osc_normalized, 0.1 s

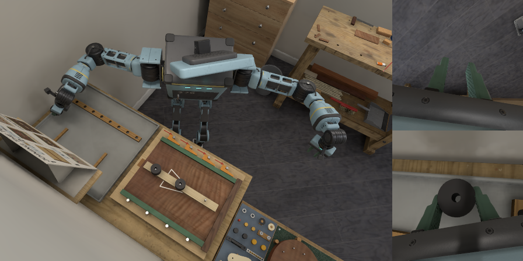R 203 -786 76, -13 -57 -81, -97 23 0, 50. L 449 632 158, -5 5 -100, -69 -73 0, 30. Base. Camera 939 -92 1267, -47 8 -88, 0 100 9

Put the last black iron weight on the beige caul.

[0.112, 0.121, 0.037, 0.002, -0.001, 0.086, 0.27, 0.000, 0.000, 0.000, 0.000, 0.000, 0.000, 0.45, 0.000, 0.000, 0.000]
